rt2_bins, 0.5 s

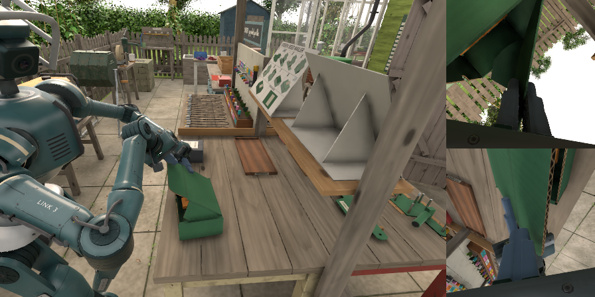R 440 -6 206, 46 45 -76, -81 -15 -57, 0. L 495 16 138, 32 -92 -24, 59 -1 81, 7. Base. Camera 433 -725 648, 22 85 -48, 97 -22 5

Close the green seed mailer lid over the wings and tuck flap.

0 111 139 93 128 128 128 255 128 128 128 128 128 128 255 128 128 128
